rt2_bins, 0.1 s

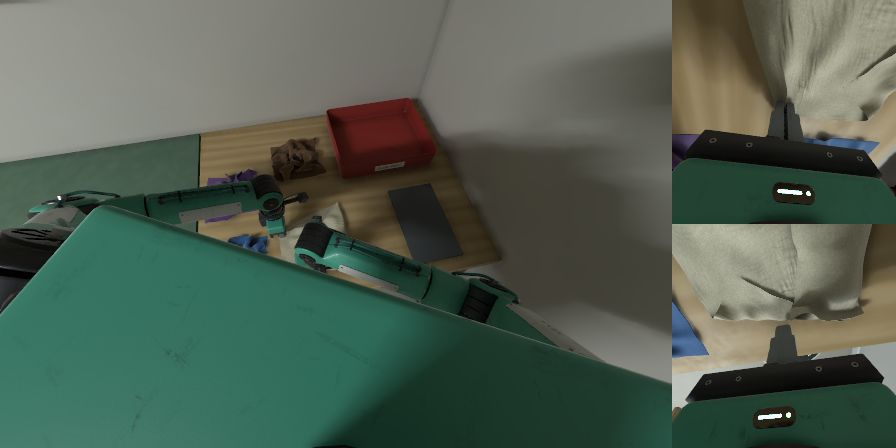R 325 140 36, 0 0 -100, 49 -87 0, 0. L 414 303 14, -6 -3 -100, -86 -50 6, 2. Base. Head 18 62. Camera 115 22 779, 44 14 -88, 31 -95 0

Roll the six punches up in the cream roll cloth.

0 128 129 130 128 128 132 255 128 128 129 124 134 128 245 128 128 128 128 128
